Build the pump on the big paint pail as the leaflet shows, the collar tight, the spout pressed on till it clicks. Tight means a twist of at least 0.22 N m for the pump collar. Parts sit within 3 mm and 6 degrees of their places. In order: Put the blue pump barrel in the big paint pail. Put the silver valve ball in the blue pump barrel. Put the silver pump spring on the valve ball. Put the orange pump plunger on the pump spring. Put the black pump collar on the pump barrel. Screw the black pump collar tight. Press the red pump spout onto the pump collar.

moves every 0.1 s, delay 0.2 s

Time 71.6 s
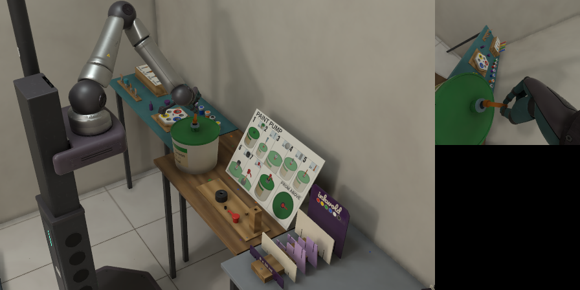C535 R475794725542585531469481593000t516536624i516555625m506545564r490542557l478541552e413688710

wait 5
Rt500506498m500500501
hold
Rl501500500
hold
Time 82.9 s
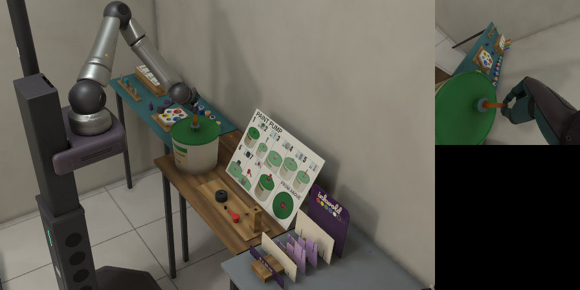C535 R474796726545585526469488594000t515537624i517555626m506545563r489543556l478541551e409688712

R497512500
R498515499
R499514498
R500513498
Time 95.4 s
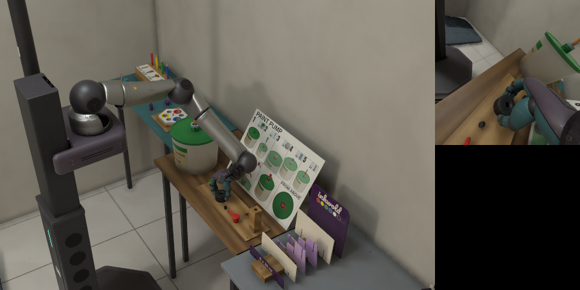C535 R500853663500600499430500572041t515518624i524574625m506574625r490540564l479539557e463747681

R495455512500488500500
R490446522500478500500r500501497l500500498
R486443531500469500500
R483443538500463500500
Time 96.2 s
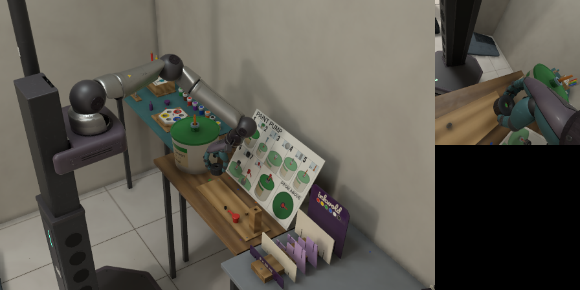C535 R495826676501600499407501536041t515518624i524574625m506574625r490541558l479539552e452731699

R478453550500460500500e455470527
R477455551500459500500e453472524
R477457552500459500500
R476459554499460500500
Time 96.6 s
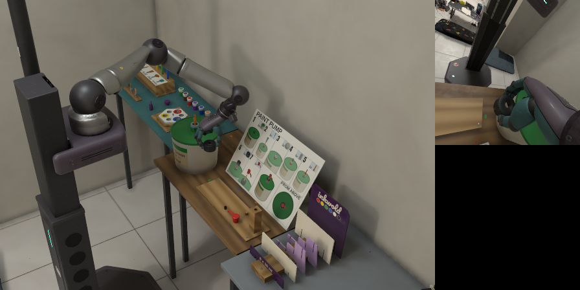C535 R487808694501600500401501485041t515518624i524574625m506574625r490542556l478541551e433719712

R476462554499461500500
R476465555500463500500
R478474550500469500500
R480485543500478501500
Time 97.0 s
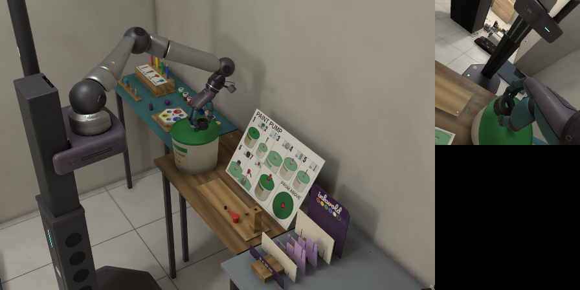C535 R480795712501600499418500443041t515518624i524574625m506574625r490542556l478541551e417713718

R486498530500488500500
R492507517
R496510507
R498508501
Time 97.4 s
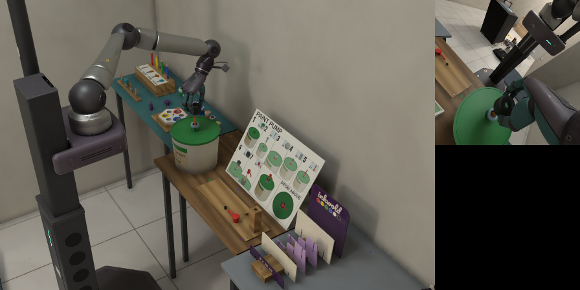C535 R474790725501600499434500425041t515518624i524574625m506574625r490542556l478541551e412712719

hold
hold
hold
hold
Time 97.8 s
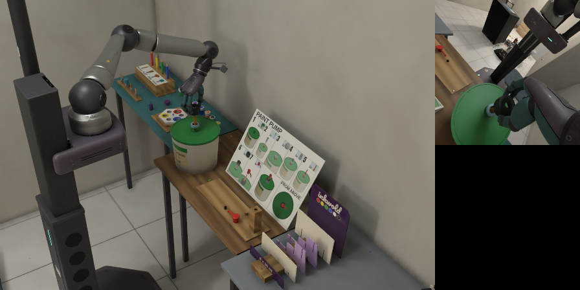C535 R473793727501600500434500425041t515518624i524574625m506574625r490542556l478541551e411714720

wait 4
R500498498
hold
hold
R500499498
Rt502519496m500491498r500501499l500501500
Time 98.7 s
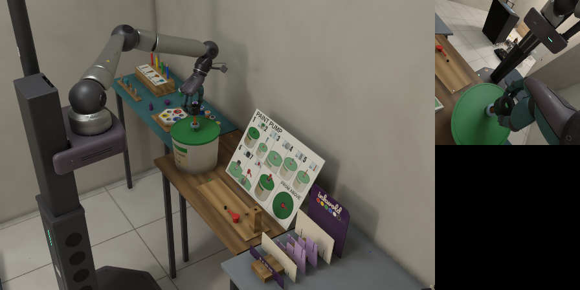C535 R473793727501600500434500425041t515518624i524574625m506574625r490542556l478541551e411714720

hold
hold
R500503498
R500507497
R500511497
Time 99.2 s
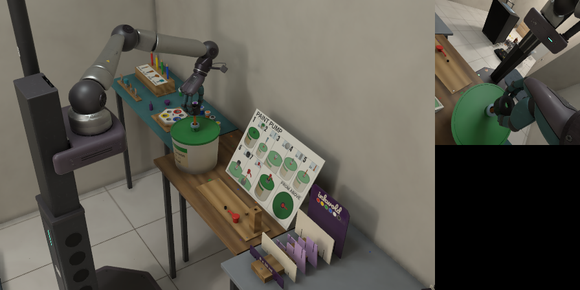C535 R474793727501600500434500425041t515518624i524574625m506574625r490543556l478542551e411714720

R500514498
R500515498
R499515499
R499512499
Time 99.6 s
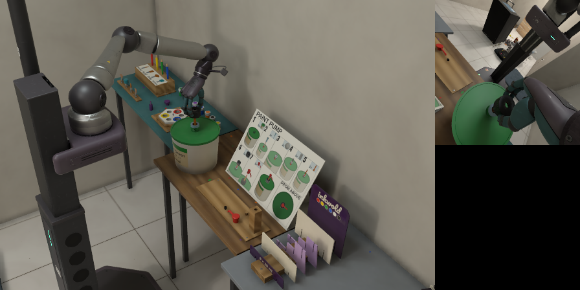C535 R474797727501600500434500425041t515518624i524574625m506574625r490543556l478542551e412715720

R499509499
R499506497
R499504497
R500503496
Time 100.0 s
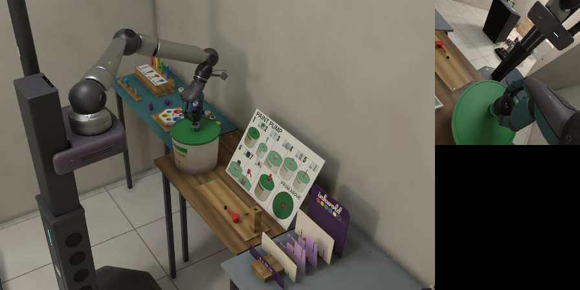C535 R473801727501600500434500425041t515518624i524574625m506574625r490543556l478542551e412718720

R501502497
R502501498
R502501500
R501501501
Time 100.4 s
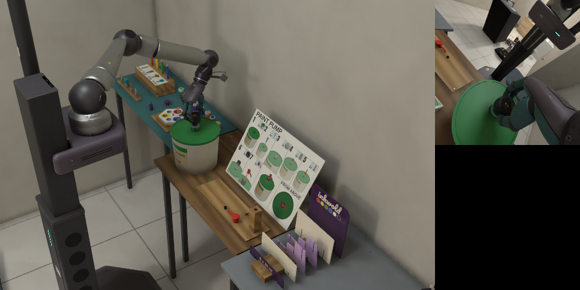C535 R474802726501600500434500425041t515518624i524574625m506574625r490543556l478542551e413718720

R499501502
R498501501
R497501499
R498501498
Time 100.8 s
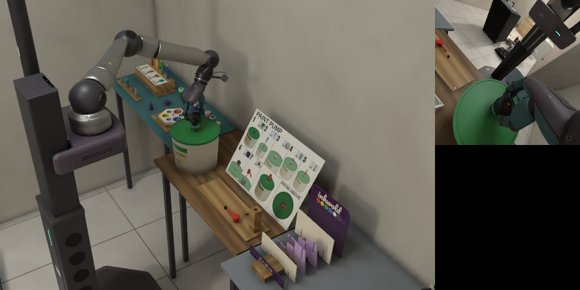C535 R474803727501600500434500425041t515518624i524574625m506574625r490543556l478542551e413719720

R499501497
R500501497
R501502497
R500503498
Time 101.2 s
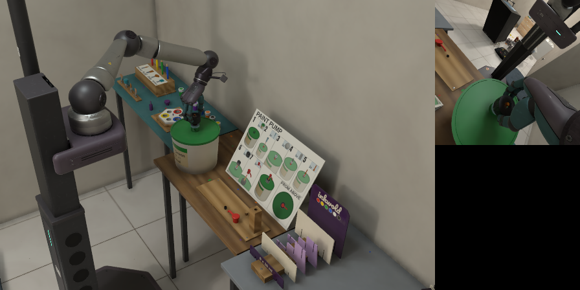C535 R473803727501600500434500425041t515518624i524574625m506574625r490543556l478542551e413719720

R500503498
R500502499
hold
hold
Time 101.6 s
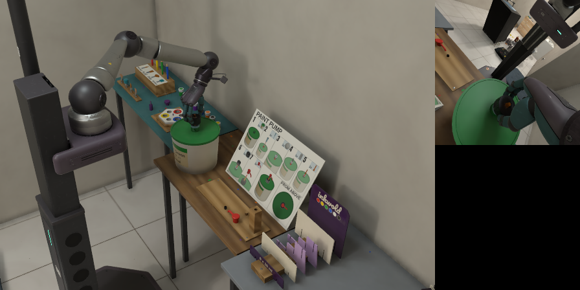C535 R474804727501600500434500425041t515518624i524574625m506574625r490543556l478542551e413720720

hold
R499501498
R499503498
R499506498
R500508498
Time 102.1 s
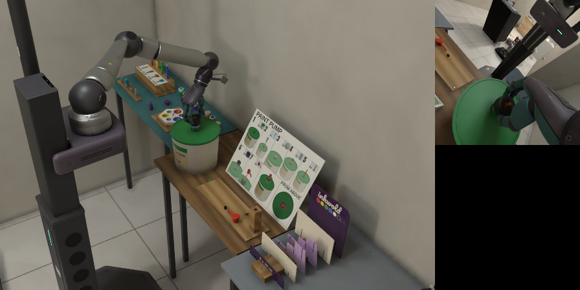C535 R474805727501600500434500425041t515518624i524574625m506574625r490543556l478542551e413720720

R500510498
R500511499
R499511499
R499509499
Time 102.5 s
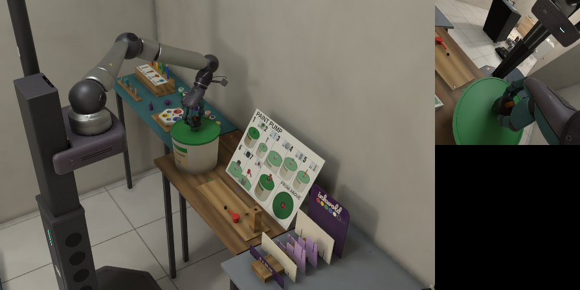C535 R474808726501600500434500425041t515518624i524574625m506574625r490543556l478542551e414722720

hold
R500503498
hold
hold
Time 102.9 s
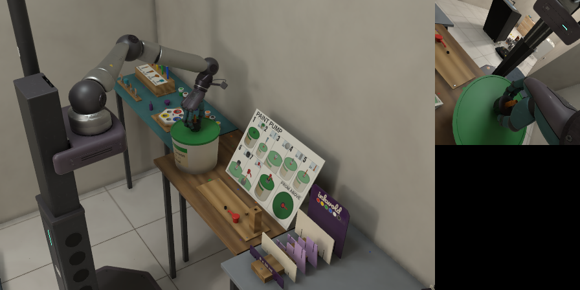C535 R474811727501600500434500425041t515518624i524574625m506574625r490543556l478542551e414724720

R500500499500508500500
R500500499500519500500
R500500499500534500500
R500501498501546500500
R500501498501557500500
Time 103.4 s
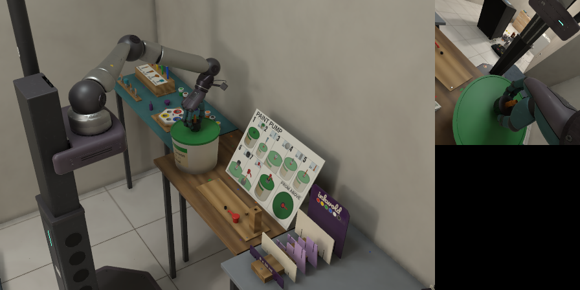C535 R474811727501600499426500433041t515518624i524574625m506574625r490543556l478542551e416724720

R500500498501565500500
R500500499500570501500
R500500499500572501500e510477493
R500501499500572501500
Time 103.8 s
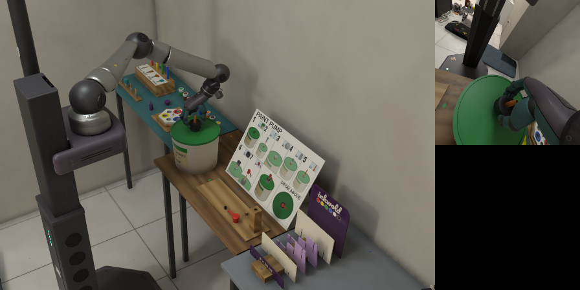C535 R474811727501600499401501489041t514518624i524574625m506574625r490543556l478542551e424720717

R500500499501573500500
R500500498501573500500e487471499
R500500498500573500500
R500501498500572500500
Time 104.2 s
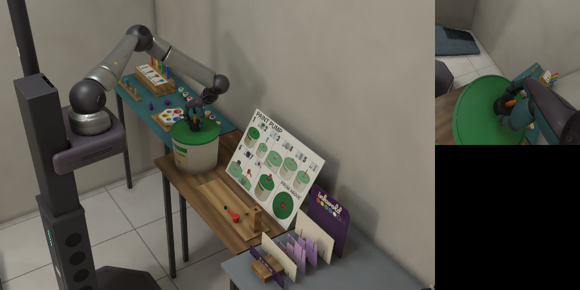C535 R473811727500600499423500564041t515518624i524574625m506574625r490543556l478542551e425712715

R500501498500572500500e466473503
R500500498500572500500
R500500497500572500500e455478503
R500500497500572500500
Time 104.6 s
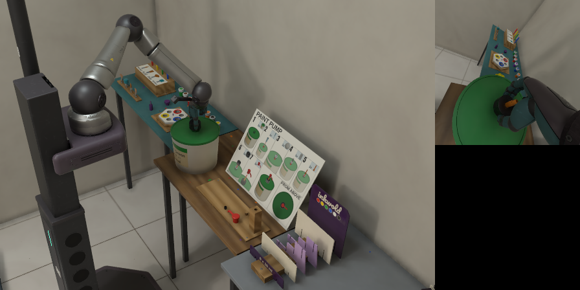C535 R474811727499600500504500600041t515518624i524573625m506573625r490543556l478542551e415700715

R500500497500572500500
R500500497500572499500e454483498
R500500497500572499500
R499500497500572499500
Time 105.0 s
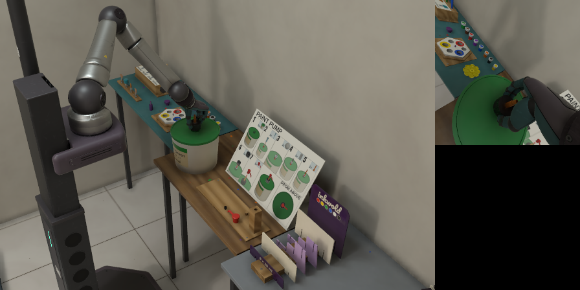C535 R474811727499600500567501574041t515517624i524573625m506573625r490543556l478542551e404694716

R499501497500572500500
R499501498500572500500e498500500
R498501498499572500500
R498500498499573500500
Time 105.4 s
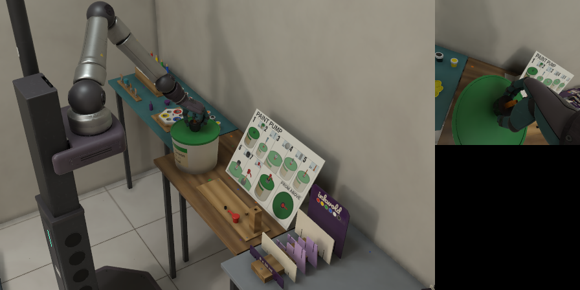C535 R474811727500600501600500502041t515517624i524573625m506573625r490543556l478542551e394690714

R498500498499572501500
R498501498500572501500
R498500499500571501500
R499500499500566501500
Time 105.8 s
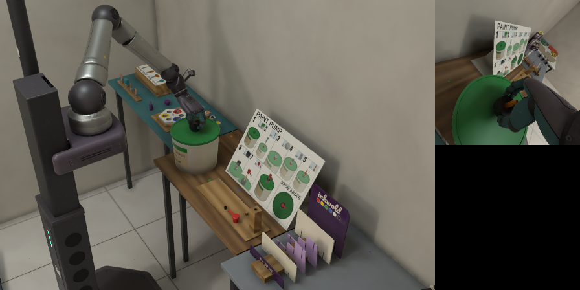C535 R474811727501600501563500422041t515517624i524573625m506573625r490543556l478542551e400696717

R499500499499559501500
R499500499500547501500
R499500499500536501500t503521496i498491498m500493498
R500500499500522500500
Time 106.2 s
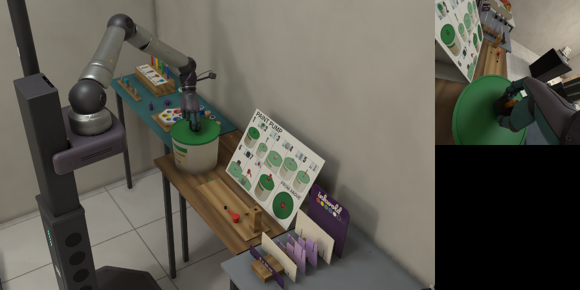C535 R474811726501600500505500400041t515517624i524573625m506573625r490543556l478542551e410702717

hold
R500500499500504500500
hold
hold
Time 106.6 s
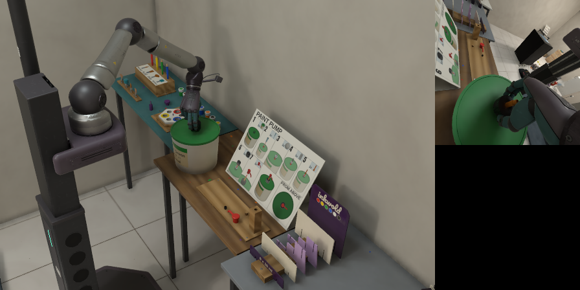C535 R474811727501600500481500402041t516517624i524573625m506573625r490543556l478542551e416706717

Rt501516498i499492499m500494499
R500500499500498500500t500505500i500497500m500498500
R500500499500491500500t500499500i500501500m500501500
R500500499500481500500t500497500i500503500m500503500
R500500499500467500500t500495500i500505500m500505500
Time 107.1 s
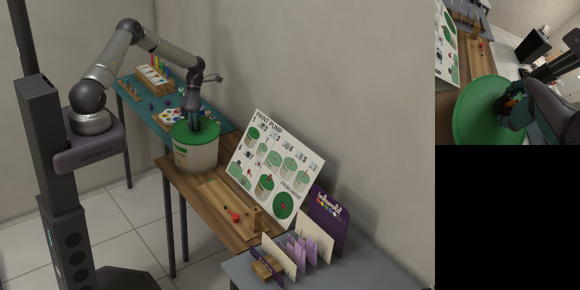C535 R474811727501600500481500402042t516517625i524574626m506574626r490543556l478542551e417706717

R500500499500455500500t499494500i500507500m500508500r500498504l501498504
R500499498500444500500t499497500i500505500m500506500r500499504l500499503
R500499498500437500500m500503500r500498507l501498506
R499498498500432500500r500500504l500499503
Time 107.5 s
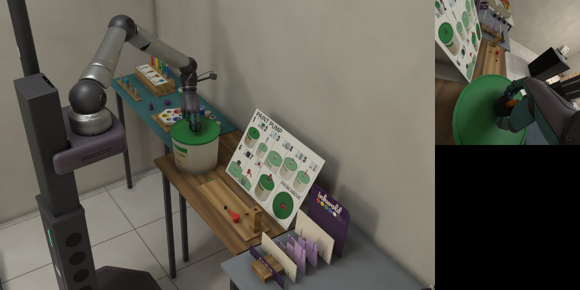C535 R474812727500600500526500403056t515511625i524581625m506582626r490542559l478540554e407701718

R499498499500430499500t500501500r500500503l500500503
R499498499500429499500r500500502l500500502
R499499499500429499500r500500502
R498499499500429500500
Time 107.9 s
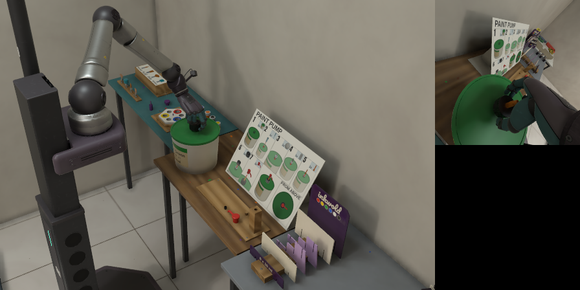C535 R474812726500600500586500449055t515512625i524582625m506582626r490541563l478540558e396693716

R498499499500430500500r500499501l501500501
R498499499501430500500r500499501e507506503
R498499499501430500500e517514506
R497500498501429501500r500500501e529518506
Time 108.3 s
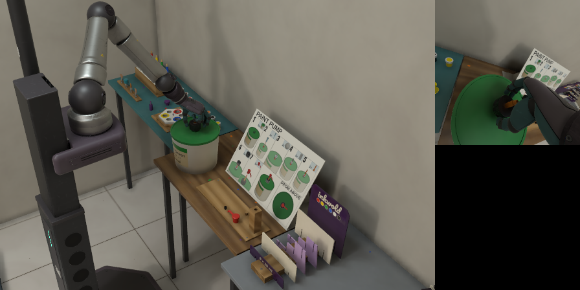C535 R474812727500600500599500516055t515512625i524582625m506582626r490541565l479539559e394690714

R497500498500429501500e539520504
R498499497500430501500
R499499497501430501500e547523500
R500499497501430501500
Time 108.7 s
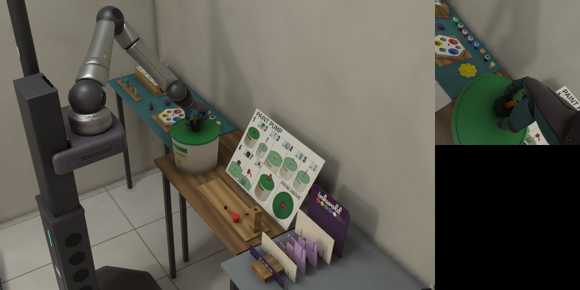C535 R474812727500600499557501582055t515512625i524582625m506582626r490540566l479539559e401695716

R500500496501429501500
R500499496500429501500e539530497
R501499496500430501500e531531498
R501499497500430501500e525533499
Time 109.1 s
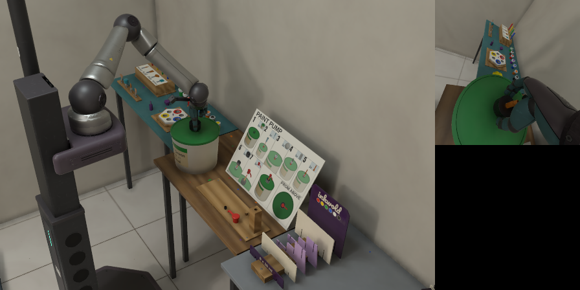C535 R473812727500600499482501598055t515512625i524582625m506582626r490540566l479539559e416702716

R501499497500430501500
R500499497500430501500
R500499498500431501500
R500500498500436500500
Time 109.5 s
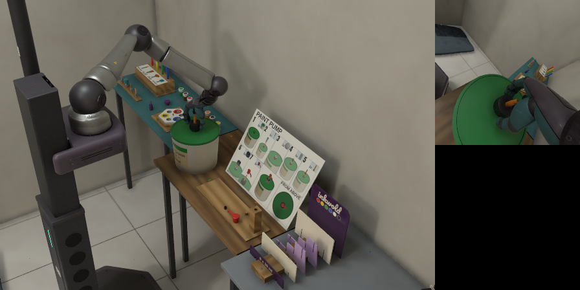C535 R474812727501600500417501556055t515512625i524582625m506582626r490540566l479539559e424712715

R500500498500443500500
R500500499500454500500
R500499499499466500500
R500499499499479500500
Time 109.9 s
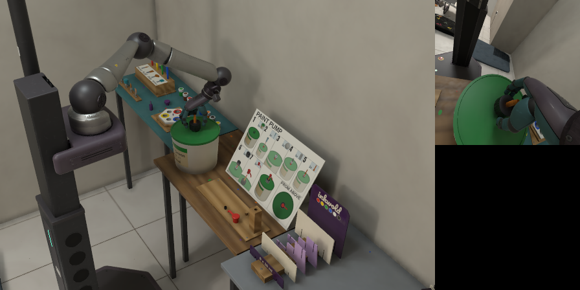C535 R474812727501600500402501482055t515512625i524582625m506582626r490540566l479539559e424721717

hold
hold
hold
hold
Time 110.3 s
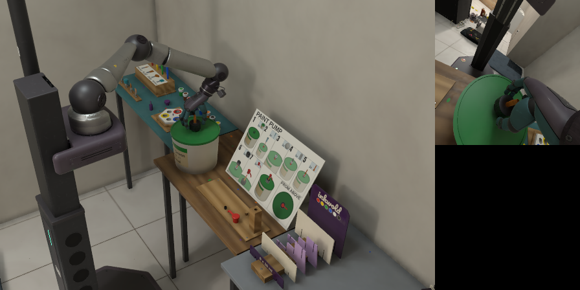C535 R474812727501600499407500464055t515512625i524582625m506582626r490540566l479539559e422722717

R499499499t500505500i500495500m500495500
R498499499500501500500
Rt500505500i500495500m500495500
R498499499501503500500t500504500i500495500m500494500
R499499499501509500500t500499500i500495500m500494500
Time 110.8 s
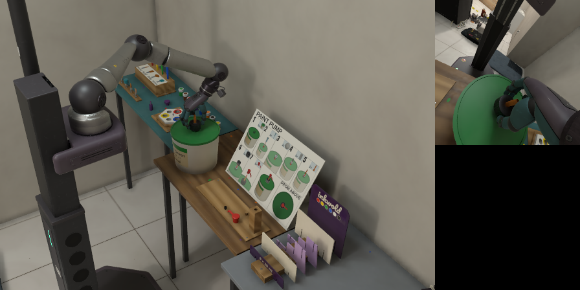C535 R474812727501600499407500464047t515516625i524577626m506578626r490540566l479539559e422722717

R499500499500518500500i500495500m500494500
R500500499500532500500t500505499i499498499m500498499
R501500499500544500500t501514498i499496499m500496498r500500498l500500498
R501499498501556500500t501521496i499493498m500493497r500500497e508483495
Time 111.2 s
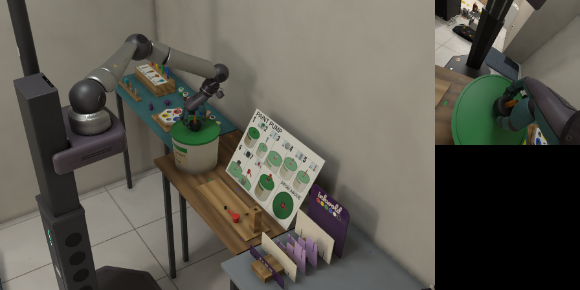C535 R473812727501600499403500476044t515514625i524573626m506573626r490540566l479539559e423722717

R500499498501563500500t502520496i499491498m500492497r500500497l501500497
R499499498501568500500i499490498m500490497r500500497
R499499499500569500500r500500497l501501498
R499499498500570500500r500500497l500500498
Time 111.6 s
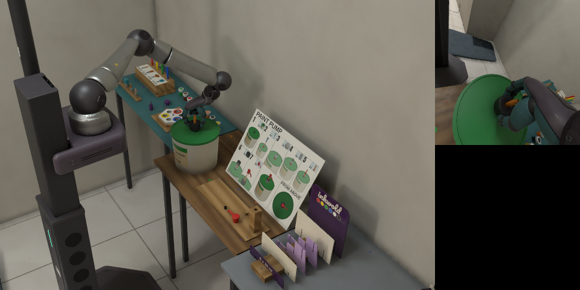C535 R473812727500600499407501537041t514518624i524573625m506574625r490540563l479539557e425716716

R499499498500570500500r500500497l500500498e478472501
R499499498500570500500
R499499498500570500500t503520497r500501497l500501498
R499499498500570500500e460475503
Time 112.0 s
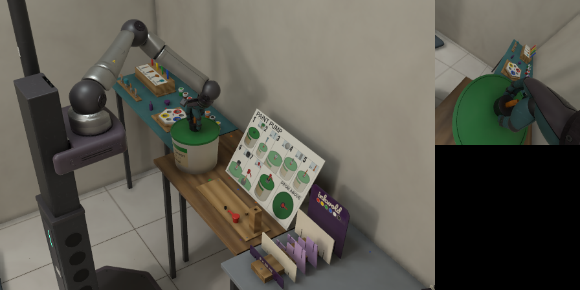C535 R473812727500600499461501592040t514518624i524573625m506573625r490540560l479540554e422707715

R499499498500570500500
R499499498500570499500t504520496r500501499l500501499e450480502
R499499498500570499500
R498499498500570499500
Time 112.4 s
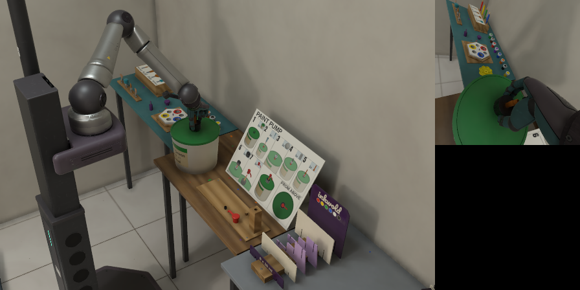C535 R474812727499600500548501588040t514517625i524573625m506573625r490541557l478541552e406696716

R498499498500570499500r499501499l500501499
R498499498500570499500
R498499499500570500500
R498499499500570500500e498501501
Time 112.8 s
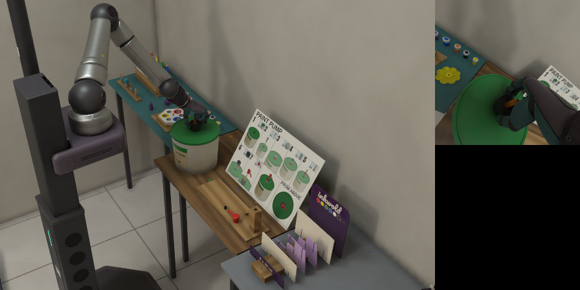C535 R474812727499600501593500537040t516518625i524573625m506573625r490542556l478542551e397692715

R497499499499570500500
R498499500499570500500
R498499500499569500500
R498499500499569500500
